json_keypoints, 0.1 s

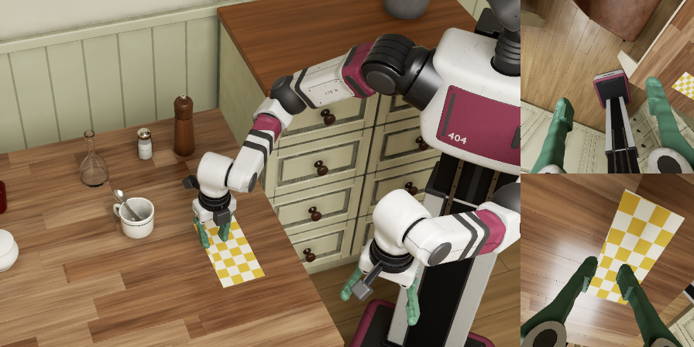R 256 -495 58, 0 0 -100, -80 61 0, 29. L 523 -66 387, 0 0 -100, 0 -100 0, 100. Camera 1413 52 1532, -66 -26 -70, -40 91 5
{"right": {"points": [256.1, -495.4, 178.3, 275.9, -510.3, 58.3, 237.0, -480.6, 58.2]}, "left": {"points": [522.8, -66.2, 507.1, 522.9, -126.2, 387.1, 522.7, -6.2, 387.2]}}

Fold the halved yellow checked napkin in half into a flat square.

{"right": {"points": [253.0, -492.4, 184.4, 288.4, -504.8, 64.5, 218.0, -479.9, 64.4]}, "left": {"points": [523.1, -66.3, 507.0, 523.1, -126.3, 387.0, 523.0, -6.3, 387.0]}}
